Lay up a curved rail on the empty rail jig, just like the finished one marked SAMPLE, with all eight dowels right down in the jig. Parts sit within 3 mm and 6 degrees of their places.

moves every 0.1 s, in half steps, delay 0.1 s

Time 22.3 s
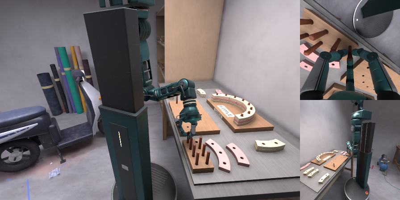C525 R543619396500600500484500599012t500485652i511507653m487507652e491583452

Rt500504498i493496496m506496497
Rt500512493i482490488m517490489
Rt500518489i475486481m524486482
R500498500t500516491i479488485m521488485
R500486500t500516490i478487484m522488484
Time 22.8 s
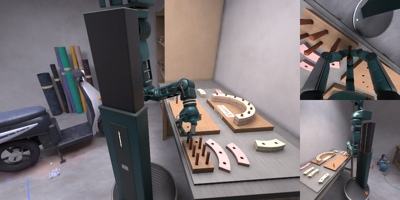C525 R543619396500600500484500599006t500488651i509505651m490506652e491583452

R501468502t500517490i477487483m523487483
R504446507500496500500t500518489i476486482
R505432519501492502500t500519489i475486481m524486481
R514444545501482502500m525486481
R522466576500470500500
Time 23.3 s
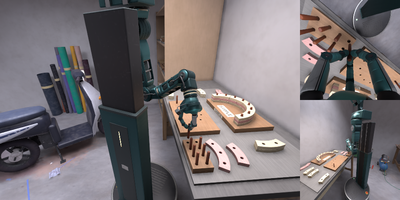C525 R544606401500600500478500597006t500488651i509505651m490506651e494583451

R526486606500458500500
R531496628501450502500
R533500639501448502500
R532502645502446499500
R532502651504446499500
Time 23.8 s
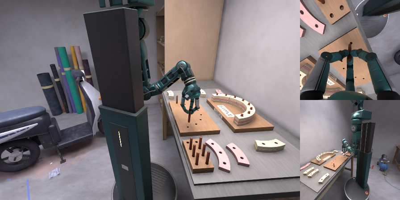C525 R552604435500600498438501578006t500488651i509505651m490506651e487584457

R529502653503446500500
R526502656503444500500
R524502657503444500500
R521500657503446500500
R517502655503448500500
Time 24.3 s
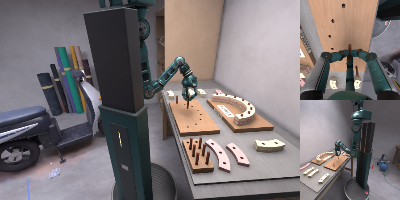C525 R559604476500600498407501538006t500488651i509505651m490506651e493583461

R513502637506454501500
R510500614506462501500
R506500576503474500500
R503500541503486500500
R501500517503494500500
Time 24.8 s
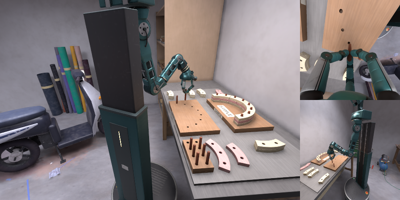C525 R561604502500600499400500508006t500488651i509505651m490506651e499582470

hold
hold
hold
R501500502
hold
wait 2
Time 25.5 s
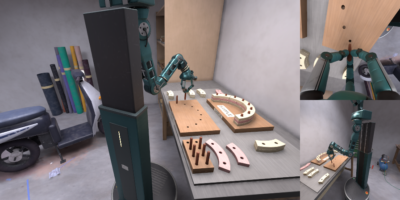C525 R561604503500600500400500508006t500488651i509505651m490506651e500582470

R502512499
R502526499
R500534497
R500532497
R500528500
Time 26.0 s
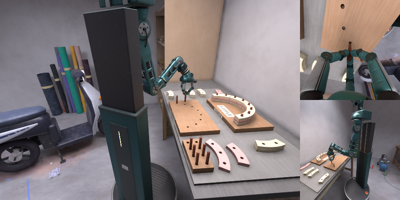C525 R561610503499600500400500508006t500488651i509505651m490506651e497582468

R500524500
R500520500
R500514500
R500508500
hold
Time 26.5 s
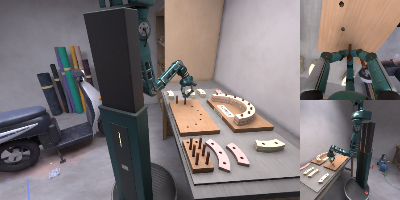C525 R561615503500600500400500508006t500488651i509505651m490506651e496583467

hold
hold
R500506500
R500512500
R500516500
R500516500
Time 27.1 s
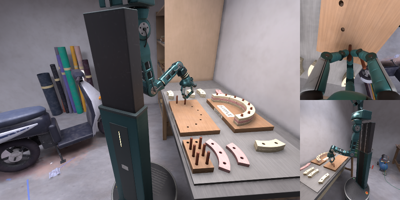C525 R561617503500600500400500508006t500488651i509505651m490506651e495583466

R500514500t500520488i476485482
R500510500t500515491i482488487m519488486
Rt500505497i493496496m507496496
R500500500t500499500i501500500m499500500
Rt500499500
Rt500498500i501501500m499501500
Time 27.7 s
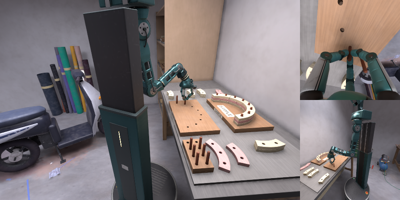C525 R561619503500600500400500508010t500486651i511506652m488507652e494583466

Rt500498500i502501500m499501500
Rt500496500i503502500m497502500
Rt500497500
Ri504502500m497502500
Ri504502500m497502500
Rt500499501
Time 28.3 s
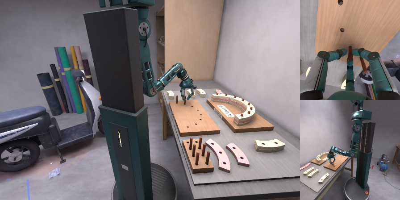C525 R561620503500600500400500508017t500482651i514508652m485508652e494583466

hold
R500496500t500499501i501501501
R500482500t500499500
R500464500
R499450493500502500500m500500501
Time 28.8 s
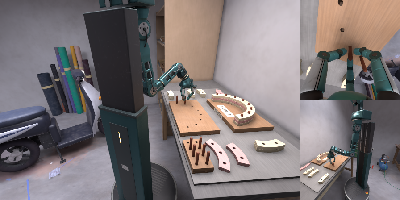C525 R561617503500600500400500508023t500481652i517510653m483510652e495583466

R500444479500506500500
R504462445500518500500
R504484408498528501500
R502498368498540501500
R501500343500548500500
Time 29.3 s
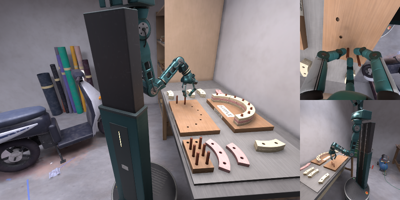C525 R562607488500600500403500523023t500480652i517510653m483510653e494583463

R498500332499552498500
R495500332497554500500
R492500332497554500500
R491500333497554500500
R489500334497554500500
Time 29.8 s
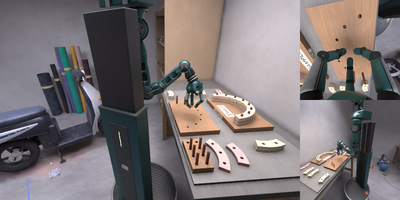C525 R561607443500600501425499567023t500480652i517510653m483510653e491584457

R487500334496554501500
R485500338497554503500
R484500347497552500500
R484500362497548500500
R486500387496540501500
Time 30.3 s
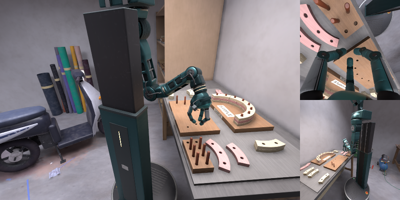C525 R556608400500600501466499594023t500480652i517510653m483510653e502581445

R491500424496528501500
R495500457497516500500
R499498483
hold
R500500500
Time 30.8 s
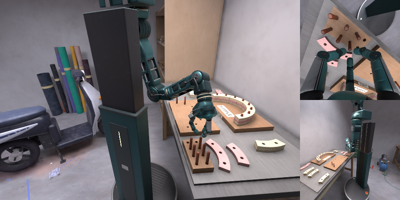C525 R554607386500600500483500599023t500480652i517510653m483510653e506579440

hold
hold
hold
R500512500
R500524500
R498536501
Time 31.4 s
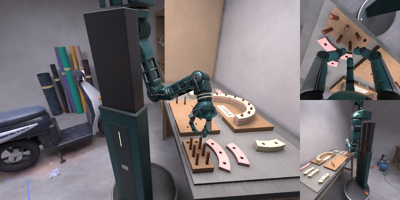C525 R554609386500600500483500599023t500480652i517510653m483510653e505580441

R500540500
R500536500
R500528500t500502501i497498500m503498500
R498520501t500504501i495497500m505497500
R500512500t500505500m505497500
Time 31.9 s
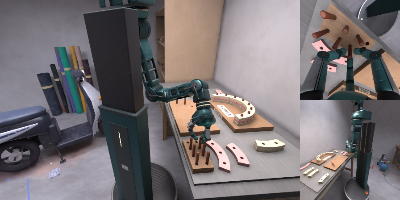C525 R554618386500600500483500599022t500481652i517510653m484510653e503580442

Rt500506499i495497499m505497499
R500500500t500505498i495497497m505497497
Rt500512494i485492491m515492491
R500500500t500518490i477487484m523487484
Rt500521488i474485481m525485481
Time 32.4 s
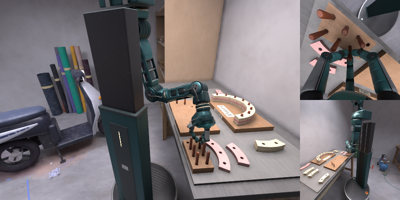C525 R554619386500600500483500599007t500488652i510506651m490506651e502581443

Rt500521487i474485480m526485480
R500498500i474485481m525486481
R500484500i475485481
R501468502t500520488m524486482
R502446509500498500500
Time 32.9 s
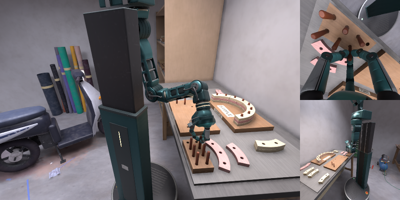C525 R554617386500600500483500599006t500488651i510506651m491505651e502581443

R504432520501494502500
R511446548501484502500
R520468577500474500500
R524488607500464500500
R528496630501456502500
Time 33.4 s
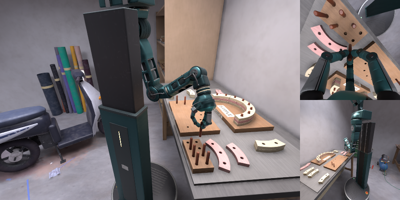C525 R558604402500600499465501594006t500488651i510506651m491505651e503581447

R530500642501454502500
R531502646503452500500
R529502650503452500500
R528502652503452500500
R527500654502452499500
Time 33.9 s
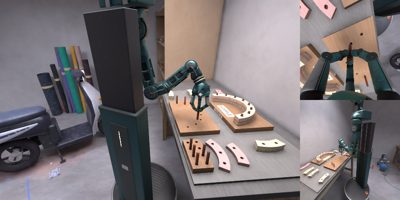C525 R566604441500600499428500570006t500488651i510506651m491505651e498583457

R524500657503452500500
R521502657503454500500
R520502652503454500500
R516500635503460500500
R513500612503466500500
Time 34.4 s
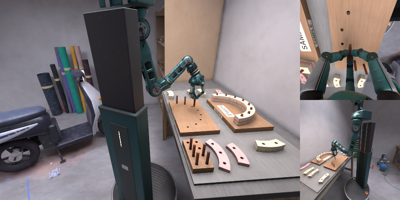C525 R571604481500600499406500534006t500488651i510506651m491505651e503581466

R508500575503478500500
R505500540503488500500
R503500516
R501500504
R500500500502500499500
